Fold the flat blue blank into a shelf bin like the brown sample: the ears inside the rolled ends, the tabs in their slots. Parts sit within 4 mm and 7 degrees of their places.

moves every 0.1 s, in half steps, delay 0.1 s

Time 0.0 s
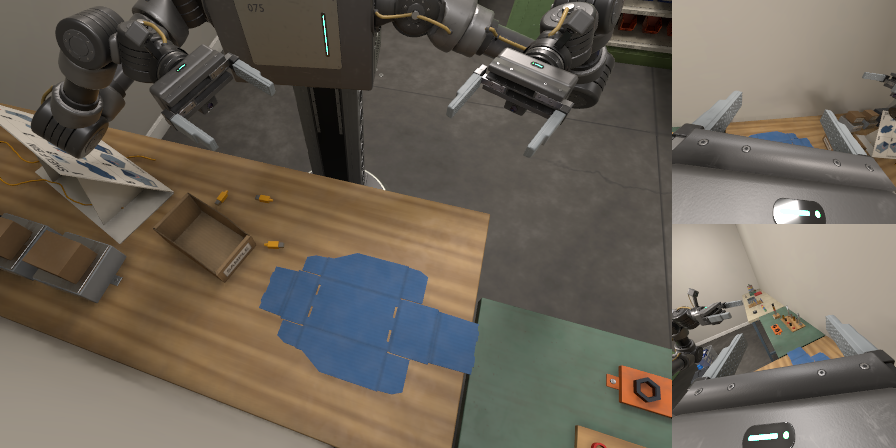C561 R459595348578507438437505422110e358628383 L543601341434507425425500566110e617647413

hold
R500494500 L500494500
R500480500e500480500 L500480500e500480500
R500462502e500464500 L500464500e500464500
R500450502e500450500 L500448502e500450500
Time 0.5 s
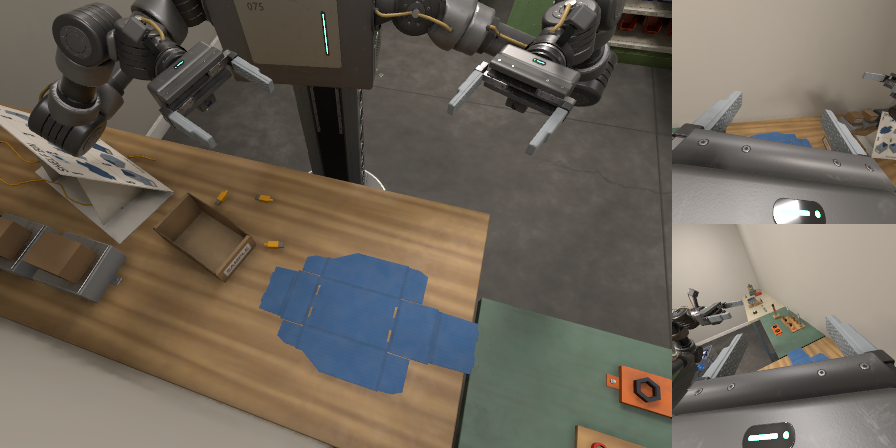C561 R459592348578507438437505422110e358627383 L543599341434507425425500566110e617645413

R500446502e500446498 L500446502e502444500
R500446500e500446500 L500446502e502446500
R500454500e500454500 L500454500e500454500
R500470500e500470502 L500468500e496470499
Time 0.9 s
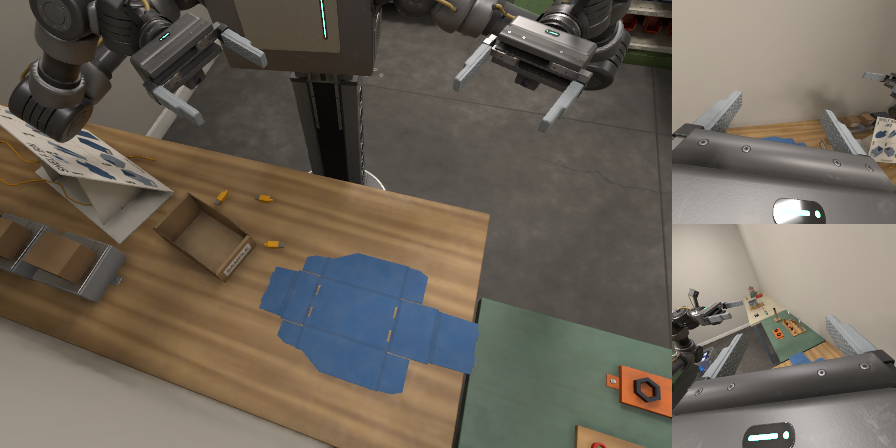C561 R459581348578507438437505422110e358616383 L543588341434507425425500566110e618634413

Le496486501
hold
R500500500
hold
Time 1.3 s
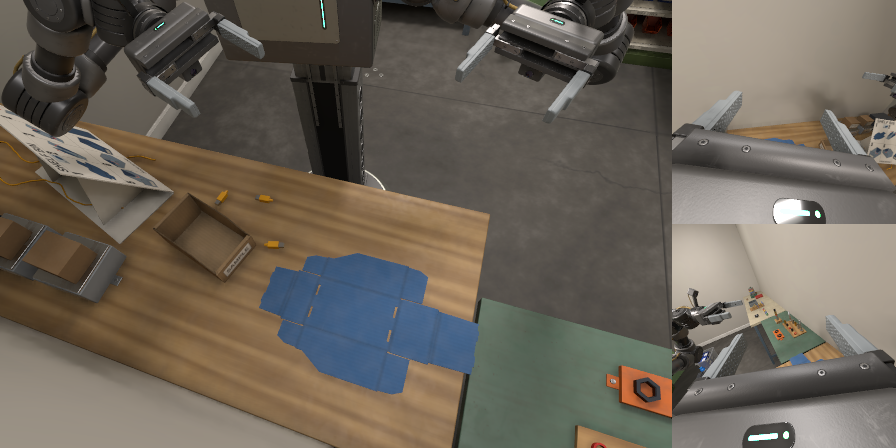C561 R459579348578507438437505422110e358612383 L543585341434507425425500566110e617631413

hold
hold
B503500505
B511500519
B522501538
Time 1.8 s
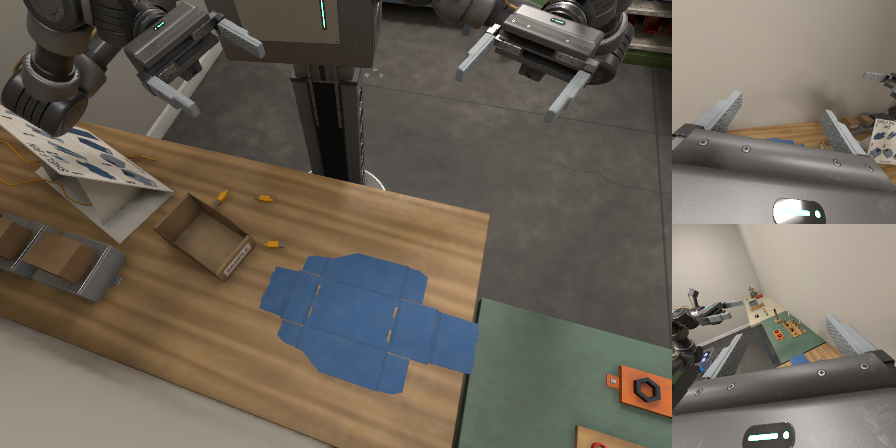C561 R459578348578507438438505422110e358612383 L544585341434507425425500566110e617631413

L503502492 B531502554
R506504489 L506504491 B537502562
B538502562
B535502558
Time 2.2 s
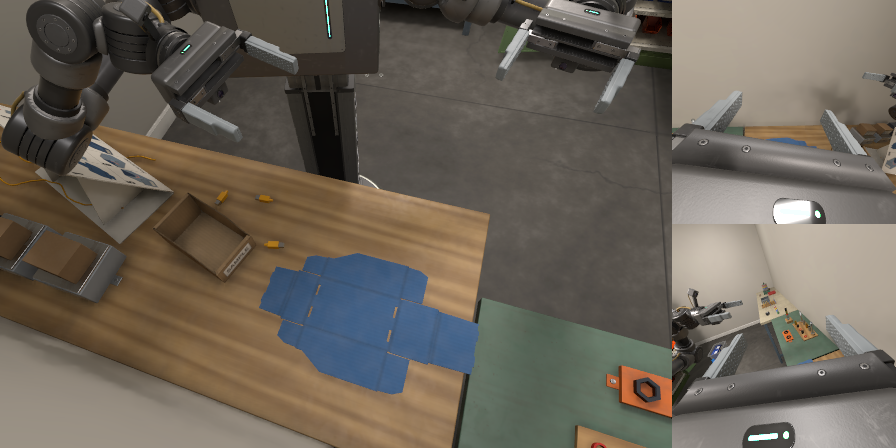C561 R475578336586507450449505414110e370612356 L560585341446507416416500554110e622631423

R499496508 B528501549
B518501531
R497498506 B507500512
R493498505 L493498503
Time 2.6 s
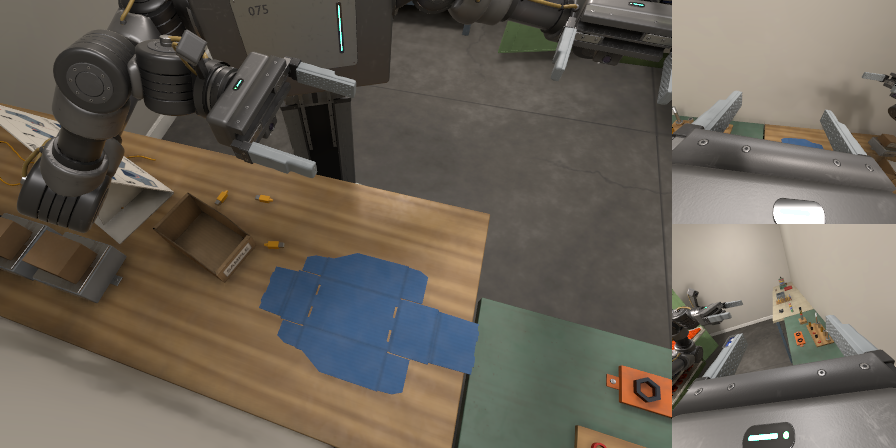C561 R494579325592507463462505408110e386612331 L577585342458507409409500542110e626631433

hold
hold
R500500498 L502500498
hold
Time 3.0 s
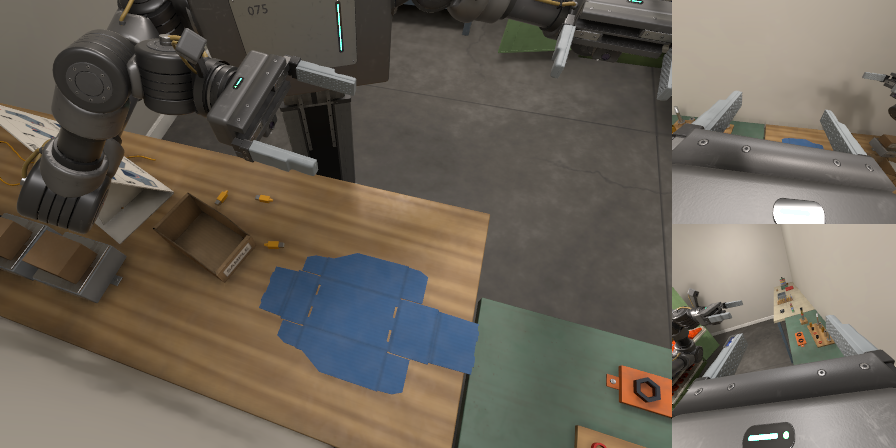C561 R493578326592507463462505408110e386612330 L576585343458507409409501542110e626631433

hold
hold
hold
hold
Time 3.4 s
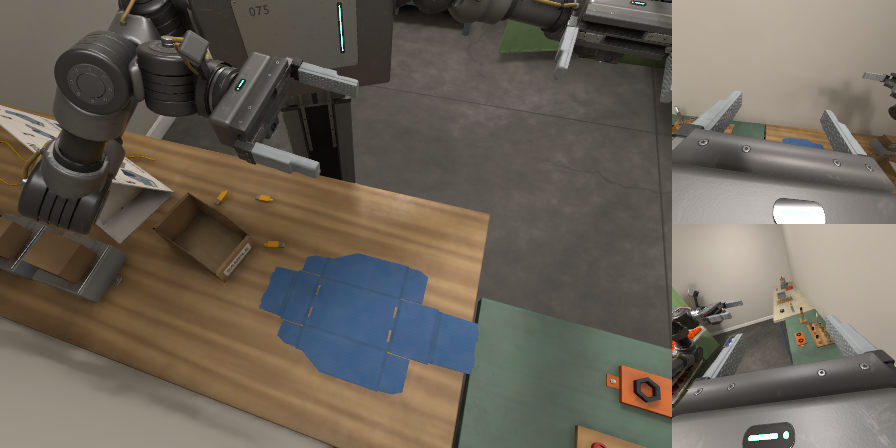C561 R493578326592507463462505408110e386612330 L577585343458507409409500542110e626631433

hold
R502504490504498503500 L490502496502504500500
R499510482507496507500 L477506494504508503500
R495520467510494514500 L457510489506516503500
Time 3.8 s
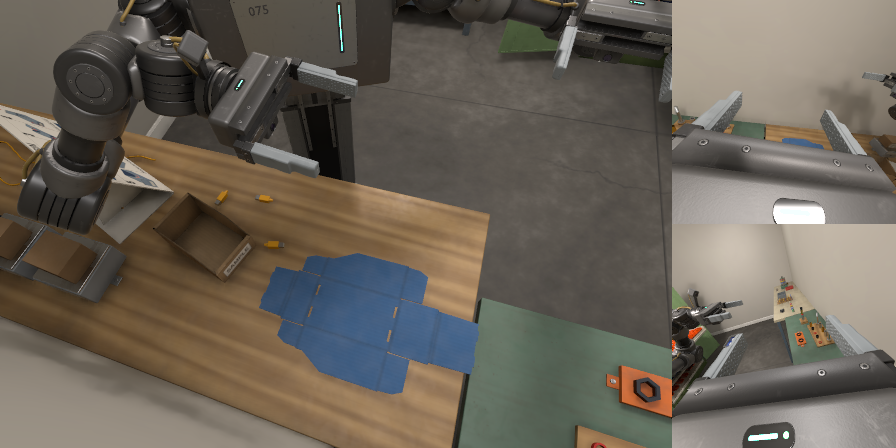C561 R494579325593508463463505407110e386612330 L576585343458507410409500543110e626630433

R495534455515492519500 L438516484508524503500
R495552442518492523500 L418526479510534504500
R494572436522490528500 L403542476512544504500
R493592434521490530500 L393558474512552502500e495500444
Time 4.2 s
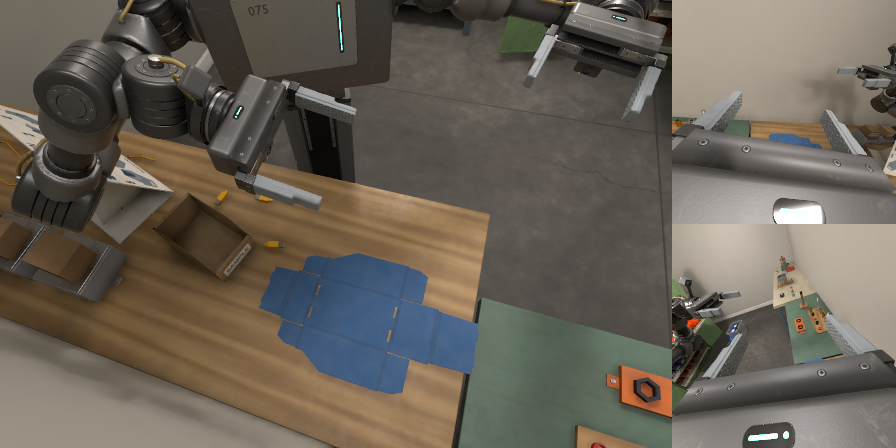C561 R493585317593522469467510406110e385611330 L564588340444511418417496556110e627627431

R493608434520492528500 L387574473510556500500e480526414
R494620440516494525500 L386588475509558497500
R494624448513496522500 L394600477505556493500
R493628456511498522500 L406612483504554488500
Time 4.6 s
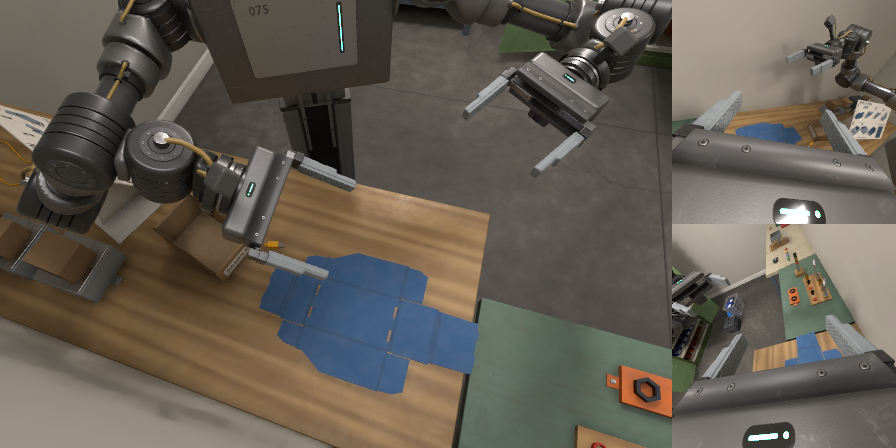C561 R492606304588543479470516406110e385613331 L543602334418516444443490581110e624630416

R494630463509498522500 L415618486503550484500
R495628469505498519500 L425624490499546480500
R495628471503498517500 L435628489498544475500
R494630473501500516500 L443634491496540473500
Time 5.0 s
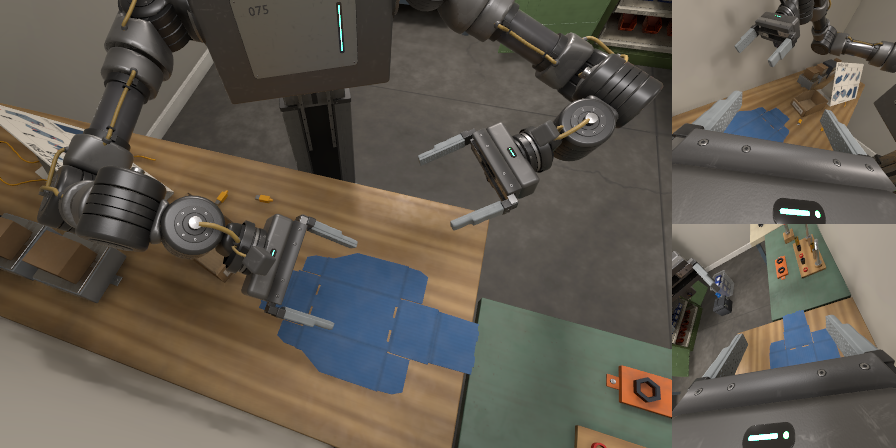C561 R491631296581556484470518406110e387620331 L525626330406525476474493596110e614638397

R496630475499500516500 L451638492495538471500
R495630479498498514500 L457640493493534468500e456490434
R495628481498498514500 L464640494491532468500e460478435
R495628483498500514500 L471642493489530466500e459474439
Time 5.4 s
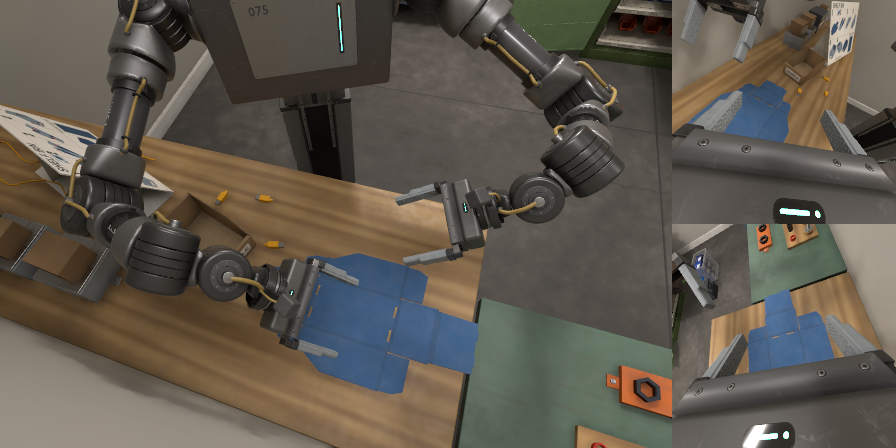C561 R490658291575565485469514406110e390629333 L515653328409543500500499600110e605639382

R496628485496500513500 L474642496487528466500e455478440
R498618488496498513500 L481632495489524468500e452488448
R498606489496498512500 L487618496489520470500
R499582492497500508500 L490594496490516476500
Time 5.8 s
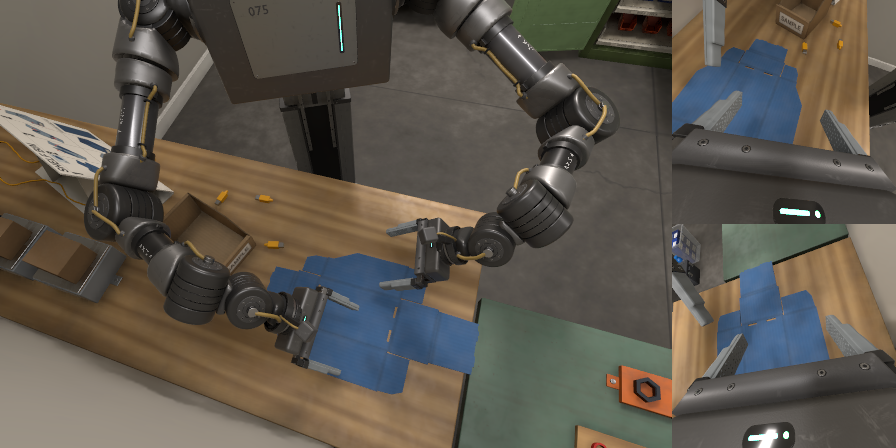C561 R489683288569571485469510405110e394638336 L509681327423562513520504598110e596635371

R497566495497500506500 L494572499493512481500
R498542498495500505500 L496550499496508485500
R498526500 L498532500495504491500e486496486
R500514500 L498516500497502495500e497490493
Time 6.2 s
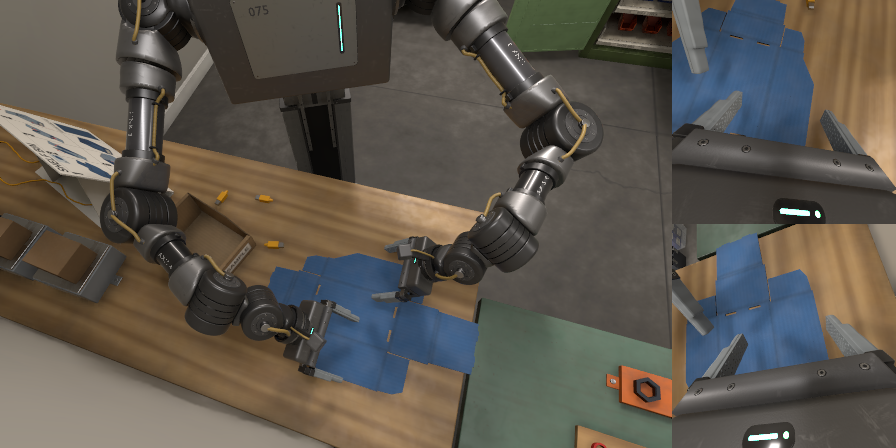C561 R489697286565574484469506405110e397642337 L508697327433573517530505595110e588636365

L500506502e501490494
hold
hold
hold
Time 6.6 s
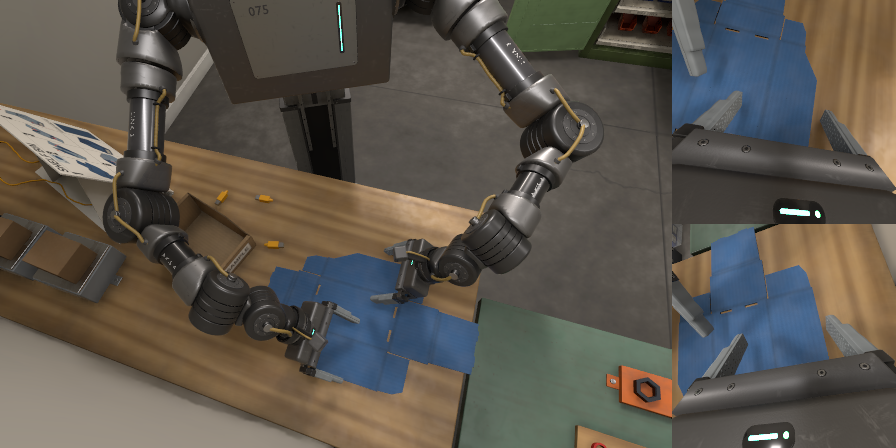C561 R489699286565574483469505405110e397643338 L508699327435574517531505595110e588635364

hold
R492516497 L499518504500500500500
R487532496 L497534506500502500500
R488540498 L497542506502502500500
R496532499 L496532497
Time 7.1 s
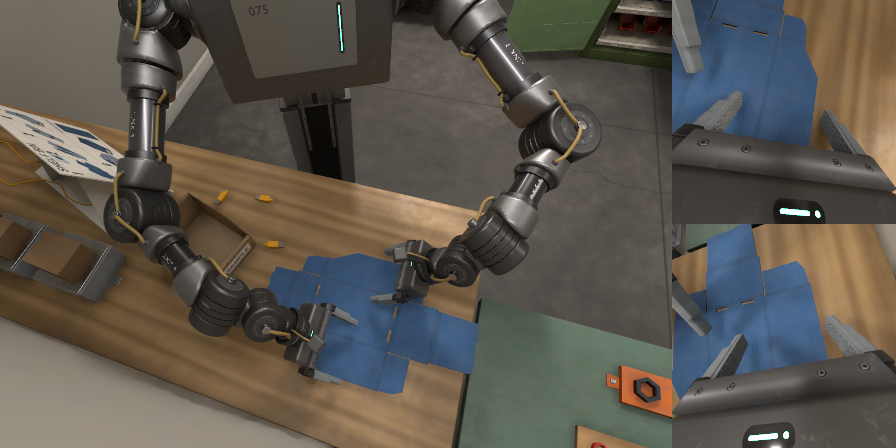C561 R488702286565574483469505405110e397644338 L508702327435574517531505595110e587636364

R501522506 L497522495502500498500
R504510511 L495508491
R504502513498500502500 L496504487
R502502511498500502500 L496502485500498500500
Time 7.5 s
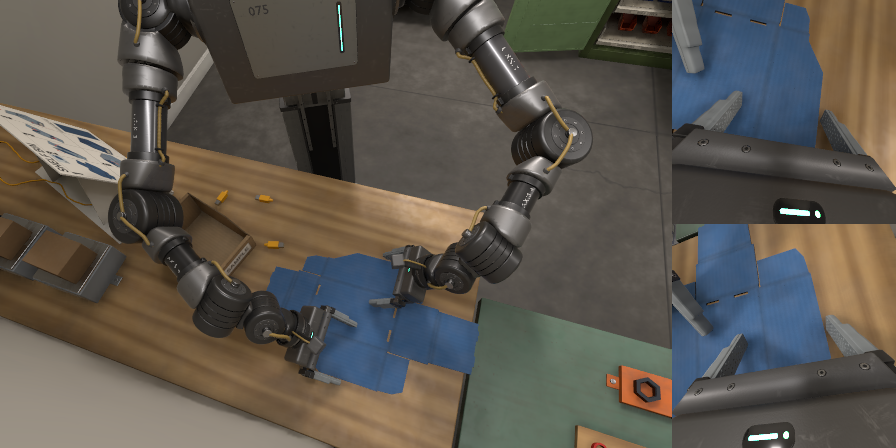C561 R488707287565574483469505405110e397646340 L507707327436574519532503595110e584637363

R503498507496500501500 L496500487502498498500
R505494509493500503500 L496496489505498497500
R506490511489498504500 L494490489509498495500
R506486511489498504500 L494486487513498496500e474476473
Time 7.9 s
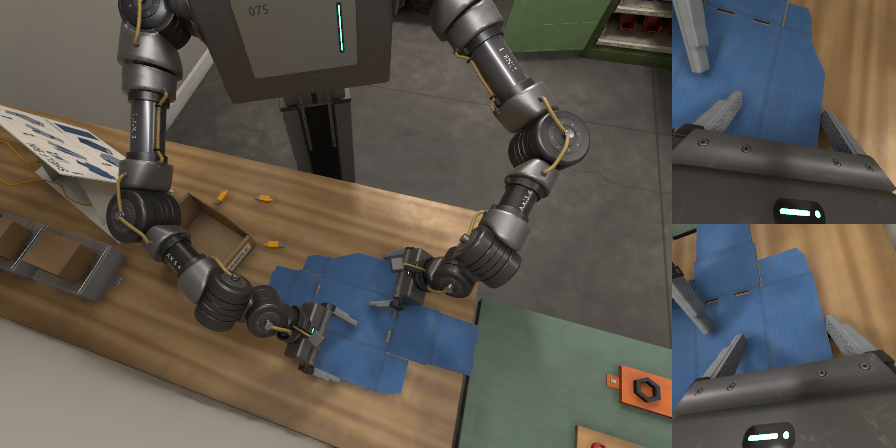C561 R487706287563575478467500405110e395647340 L507706326437574521532500595110e582636361

R508482513491496503500 L492478485511498496500e476470474
R509476518494496501500e493504503 L493472483506498499500e487470482
R511470520503496496500 L493464483496498501500
R513468522513496494500 L493462483487498504500
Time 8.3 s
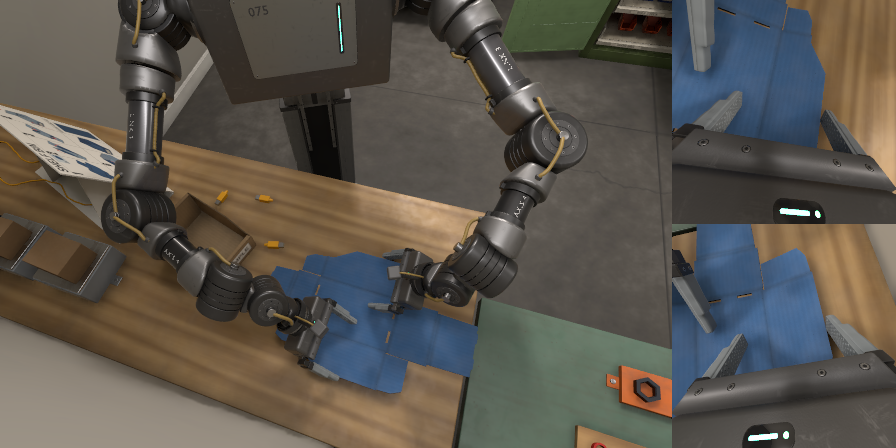C561 R487702288561574472467491406110e393647341 L506703325439574528532491594110e578631356

R511476518 L495470483485498506500
R510490514509496497500
R505512505502498500500 L499510496498498502500
R504530501500498500500 L500526500502498498500
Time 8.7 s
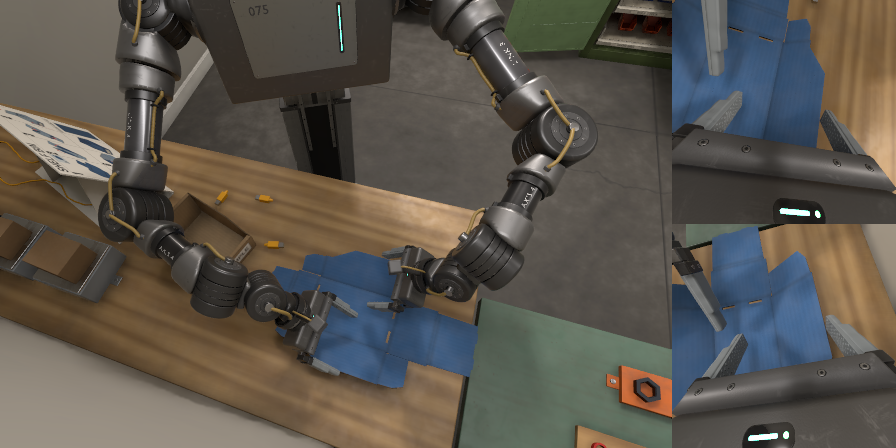C561 R488697289562574475468496405110e393645340 L506698323438574524532496595110e581629357

R502538498502496498500 L499532504500498500500
R502532498509496497500 L499524504491498503500
R503518496513496496500 L501512506487498506500
R501502492513498496500 L504500511487498506500
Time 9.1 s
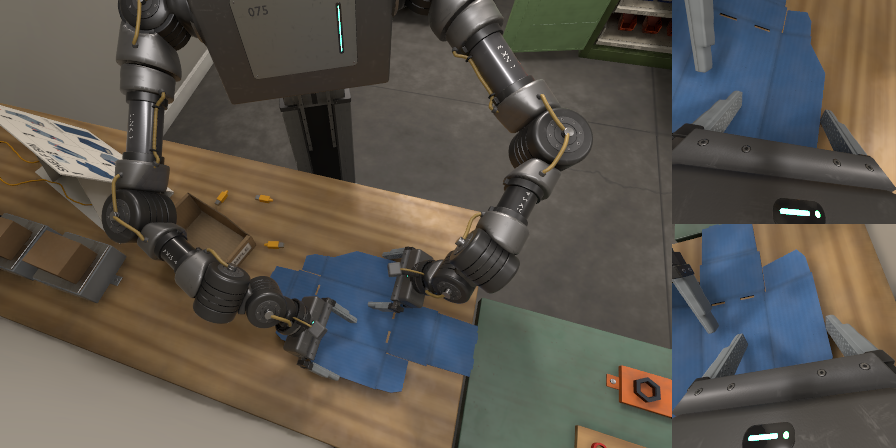C561 R487703287562574475468496405110e394647340 L507703325438574525532495595110e581632358

R498490489513500496500 L506490513489498504500
R496484487511500496500 L504484513489498502500
R497488491 L501488508493500503500
hold
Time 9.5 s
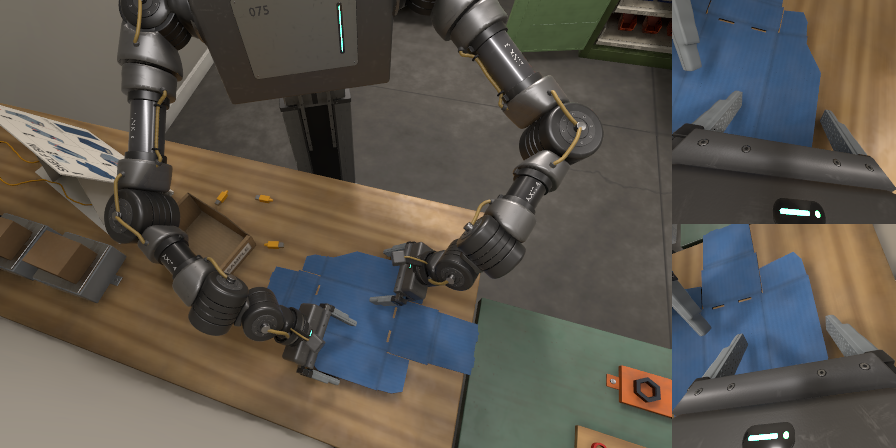C561 R487702286564574482468504405110e396644339 L507702327436574518531504595110e587634363

hold
hold
hold
hold
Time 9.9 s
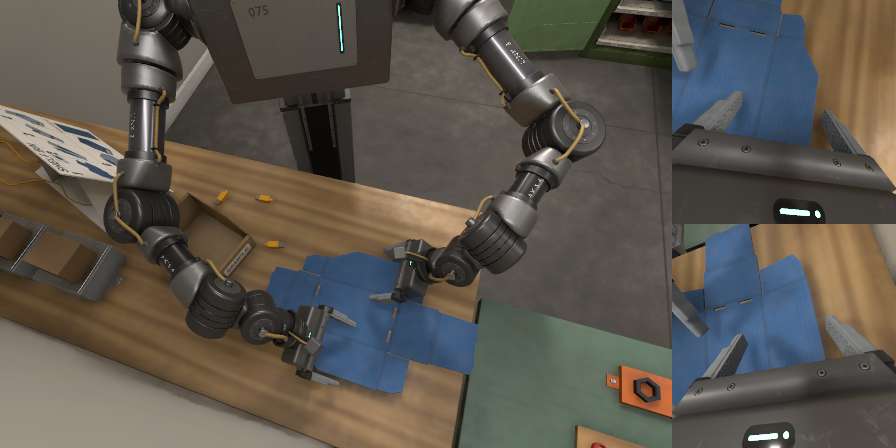C561 R487701285565574483469505405110e397644338 L507702328435574518532505595110e588634364

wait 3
R498510502 L500510500
R497520504 L500520498
R499524506 L499522496
R503518509 L497518491
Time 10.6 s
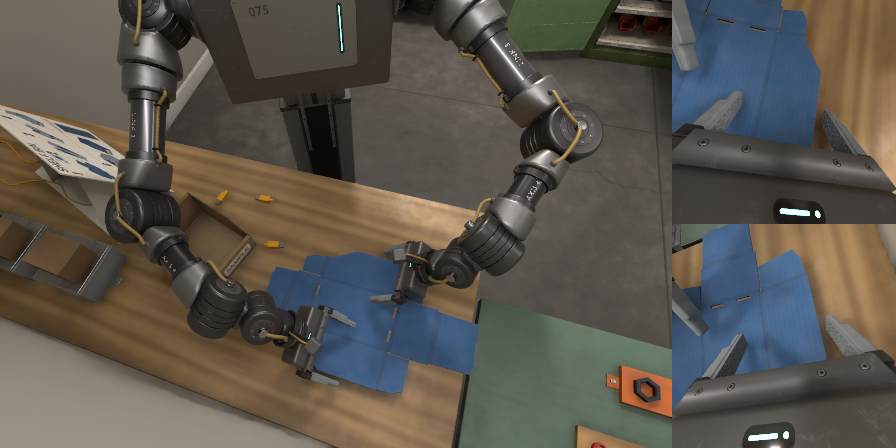C561 R487704285565574483469505405110e397645339 L507704327435574518532505595110e588634364

R504510511 L496510489
R504500511 L496502489
R504486511500502500500 L496486489
R504472511 L496472489
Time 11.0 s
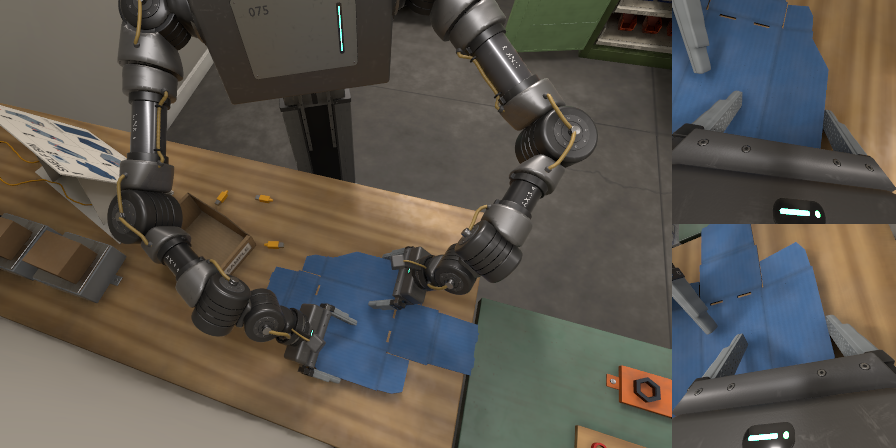C561 R487705287565574482468505405110e397646340 L507706325435574518532505595110e585635362

R506468515 L494460487498500500500
R506470515 L493458483
R504482511 L491462480
R503492507 L492464476
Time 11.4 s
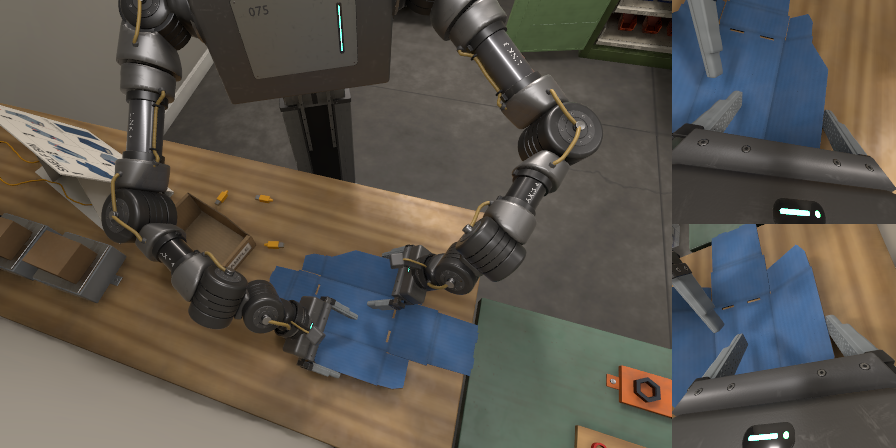C561 R488699289564574482467505406110e395645339 L506699323436574518532505595110e585632361

L490468474
L490470472
L490476476502500500500
L493482481502500498478
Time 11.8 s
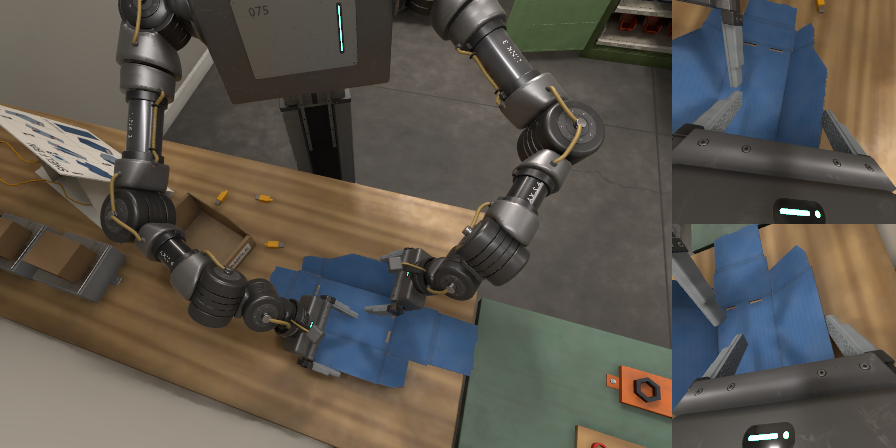C561 R488699289564574482468505406110e394645339 L504693319435574518532505595110e583628358

L496488489504498499500
L498496498504498499460
L502500502504500499468
L503502505502500498461
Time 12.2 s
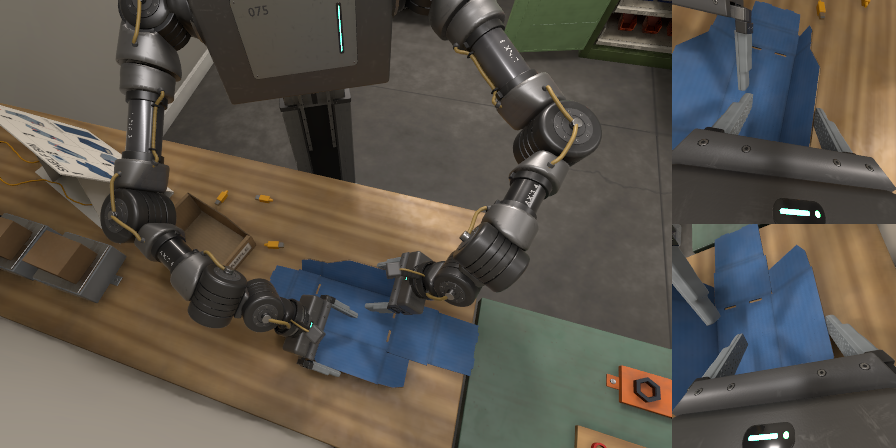C561 R488699289565574482468505406110e394645339 L504691317436574521532501595076e580625355

L501502506
L501504506500500500468
L501504506500500500500
L503504507
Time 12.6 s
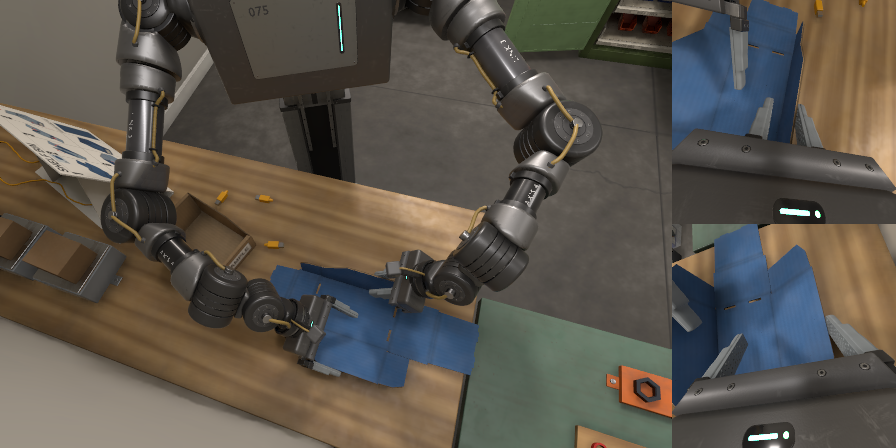C561 R488699290565574482468505405110e394645339 L504692319437574522532500595024e580625355

hold
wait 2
L500500500500500500477
hold
hold
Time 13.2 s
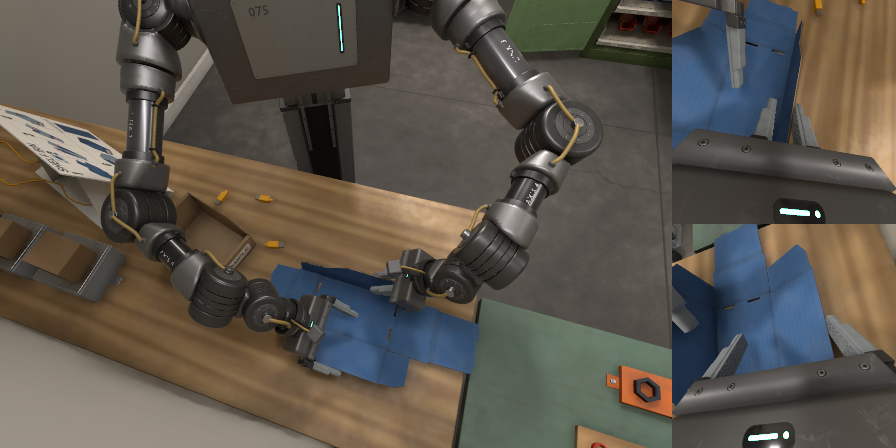C561 R488699290565574482468505405110e395645339 L505692319437574521532500595023e581626356

hold
hold
hold
hold
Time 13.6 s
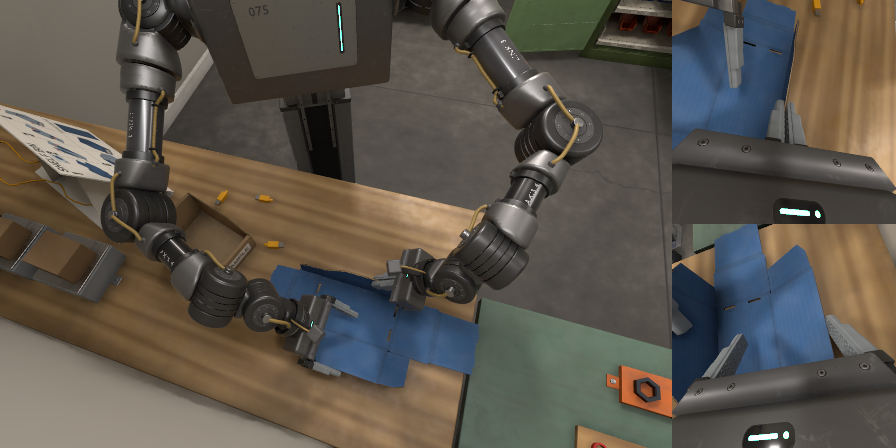C561 R488699289565574482468505405110e395645339 L505692320437574522533499595002e580626356

hold
R501494506 L498502498
R502488511 L498504498
R506480515504498499500
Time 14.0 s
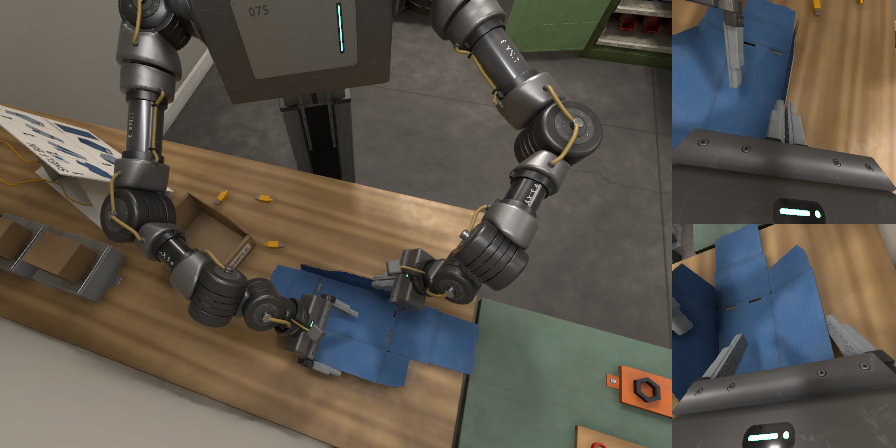C561 R488698290565574482468505405110e394645339 L505692320437574523533499594002e580626356

R507474521509498497500
R510468528513500496500
R511468532515500496500
R514468537515498494500
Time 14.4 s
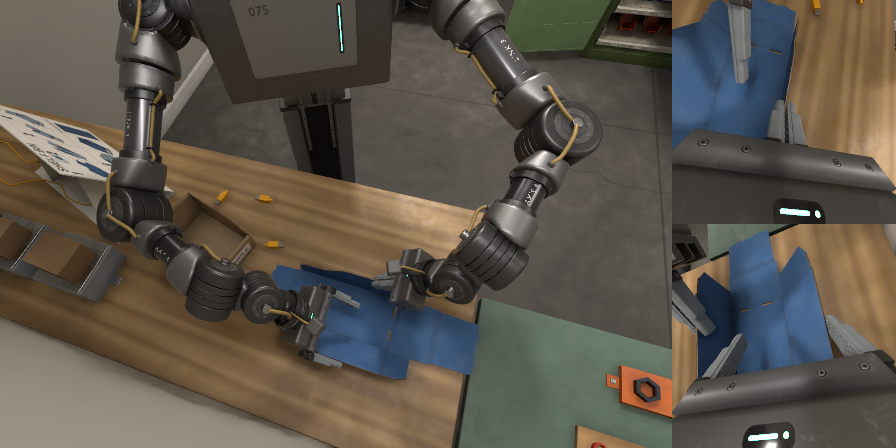C561 R490693294566574486468511406110e394643338 L505692320437574523533499594002e580626355

R514470539515498494500
R515476543513500494500
R515480543511500496500
R515490543
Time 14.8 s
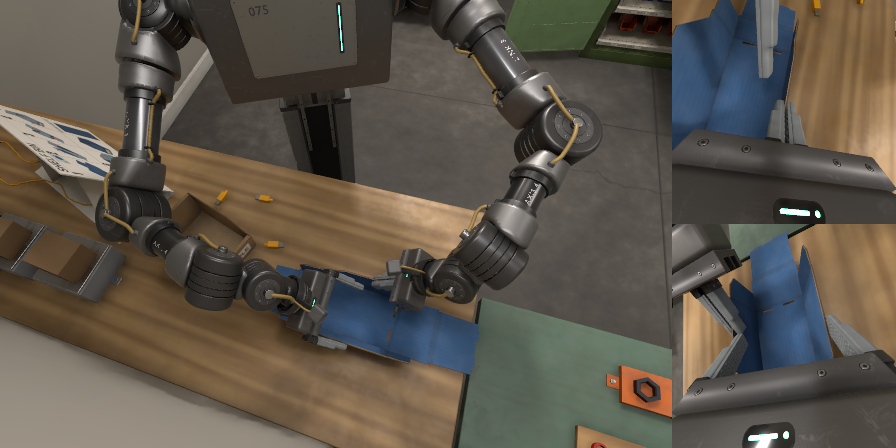C561 R492687302568573493468520407110e393643338 L505692320437574522533499595002e580626356

R514498539
R513508534
R510510526498498502500
R506516515487498504500
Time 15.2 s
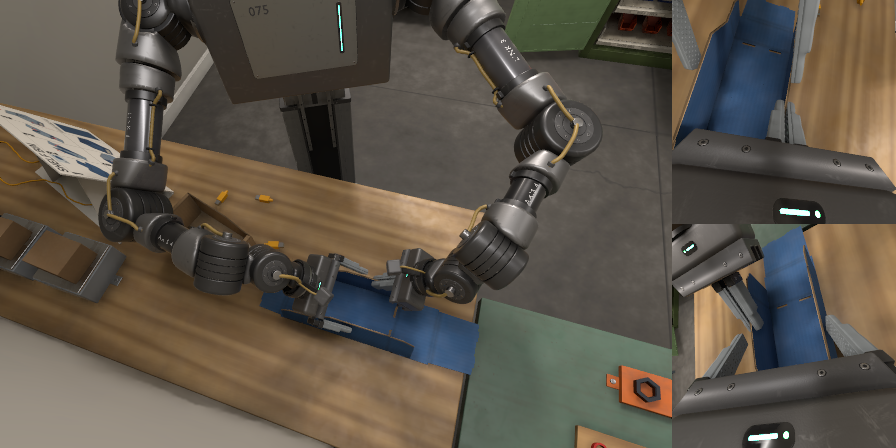C561 R495687309569573494469522408110e393645339 L505692320437574522533499595002e580626356

R503522507479500507500
R500526502474500510500e500524514
R498526500474500510500e500522514
R500516498483500505500
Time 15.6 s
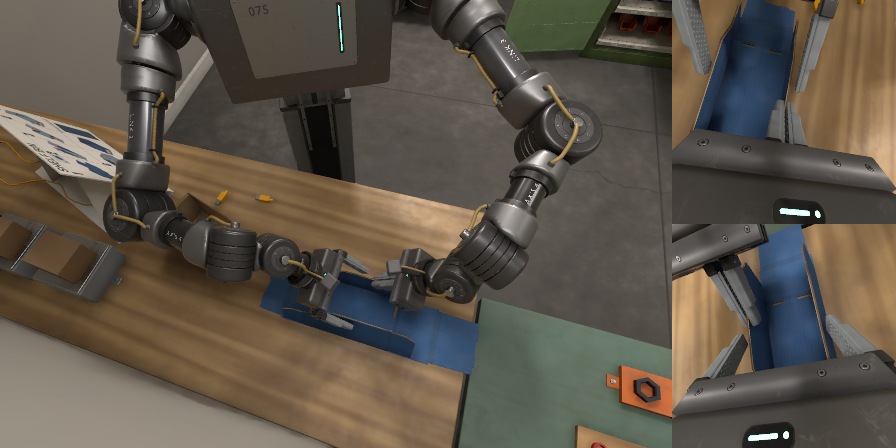C561 R495691311565574483468506405110e393648341 L505692320437574522532500595002e580626356

hold
hold
R500502500502500500494 L500504498500498500520
hold
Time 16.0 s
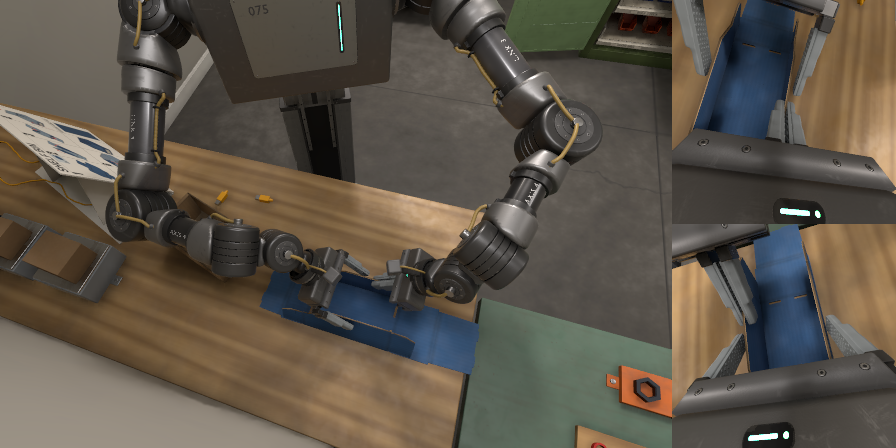C561 R495692310564574479468500405110e392650343 L505692320437574522532500595002e580626356

hold
hold
L500500500
hold
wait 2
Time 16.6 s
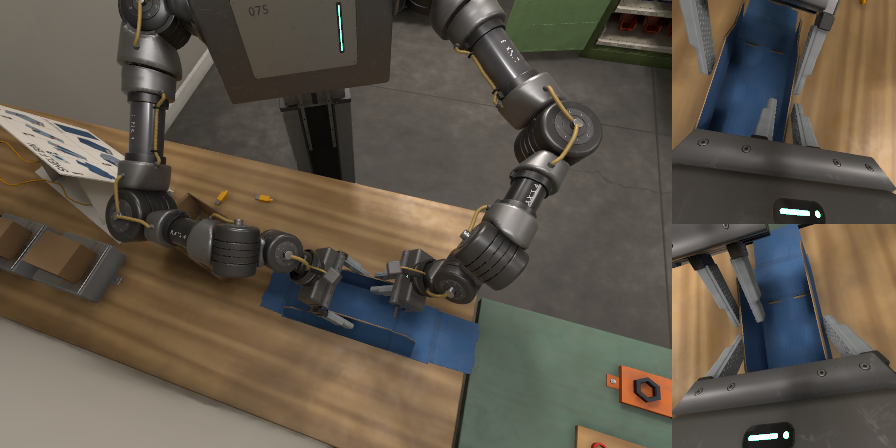C561 R495693310563574479468500405104e393650343 L505693319437574521532500595022e580626356

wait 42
L500498500
L509482497
R500500498500500500493 L517466493498500500508
R499500496504500499500 L525456486497500493500e513450494
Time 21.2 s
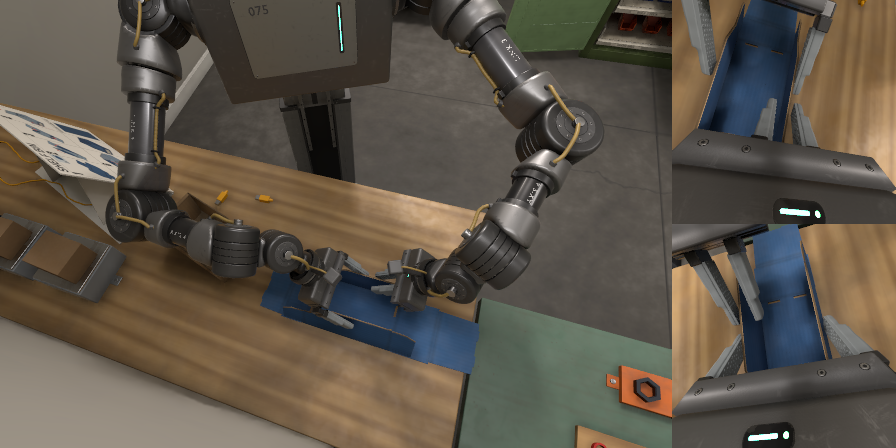C561 R495693310563574479468500405104e393650343 L506691319437574521531500595022e581626356

R497500491507500497490 L526458480494502485530e502436486
R496500489509500495490 L528470464492502476500e483428477
R494502489509500497490 L531488448491500470530e462432470
R496504489504500499490 L533500436489500466500e444436469
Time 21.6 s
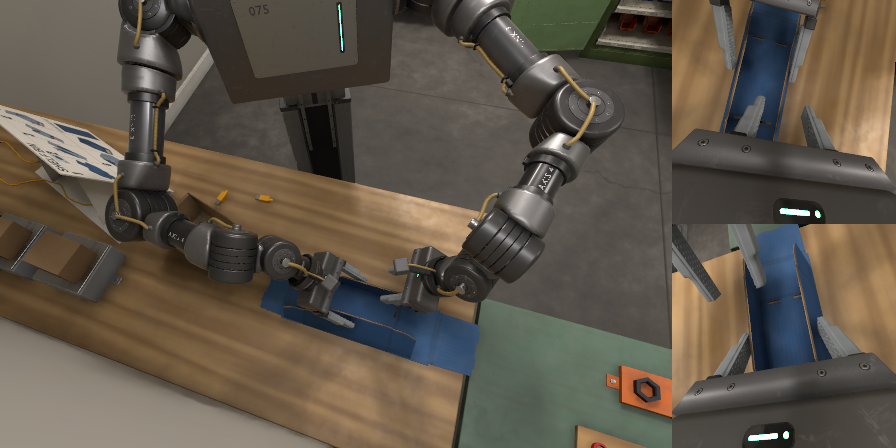C561 R495693309565574482468505405086e392649342 L511684314446582518532500595059e581614354

R497508491500500502490 L537510435486500461530e438442470
R499510496493500503490 L538518443486500461500e438458472
R500510500489500504490 L536524453486500461522
R502512502491500503490 L532538467486500461500
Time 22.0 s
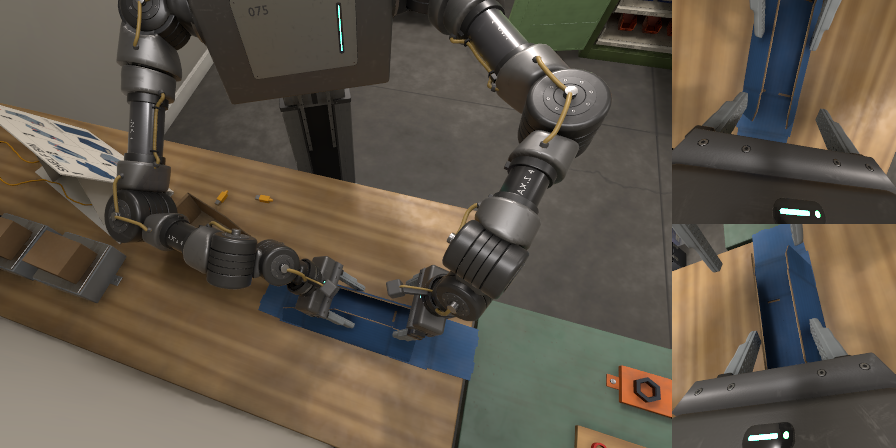C561 R494694307564574481468503405066e393649342 L519686302468594511532500595103e570603347

R500514502496500501490 L526552476486500461500
R500512500498500500478 L518560487488500464500
L513560492489500466500
R500504500 L507540497491500478500
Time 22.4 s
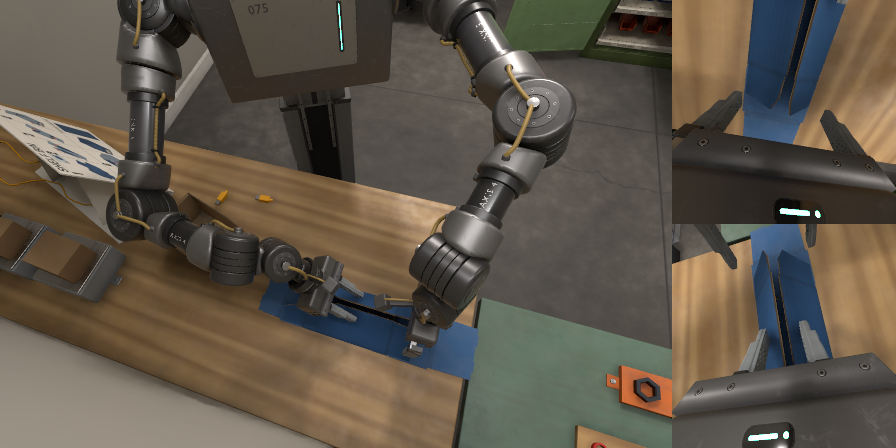C561 R494696307564574479468500405039e392650343 L523696297493600503532500595110e560604344

L502516500
L502502502498500498500
R500504502502500502500
hold
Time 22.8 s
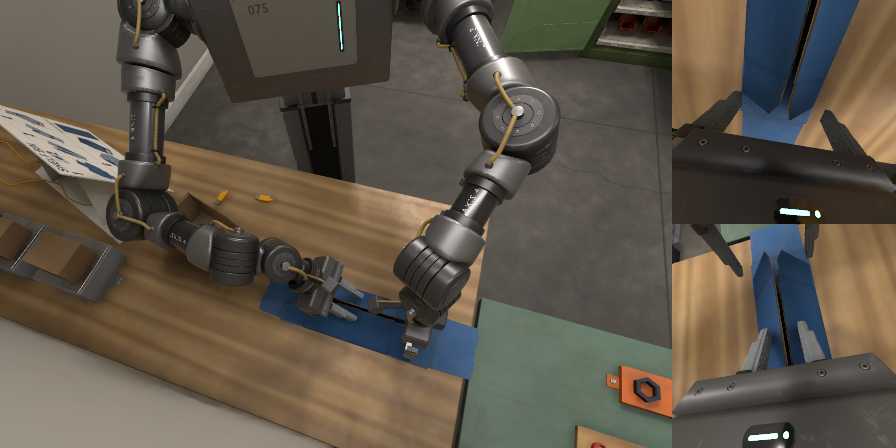C561 R494696307564574478468500405038e392651343 L524699297500600500532500595110e556606343

hold
R499500496500502500522 L497500493500502500500
R497498491500502500540 L496500489
R497494491502502502540 L496504489
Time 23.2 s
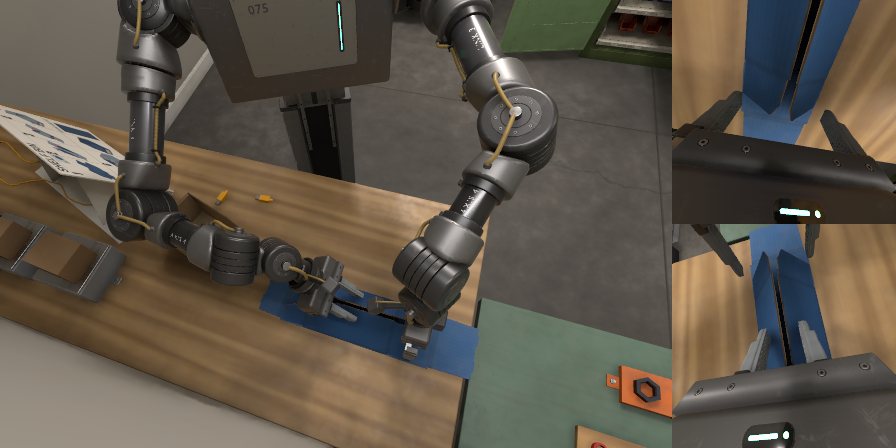C561 R494695307563574478468500405048e392650343 L524699297500600500532500595110e555606343

R497494495503500505540 L497508495
R500494500503500507530 L500510500
R502494500503500509526 L502510500
hold
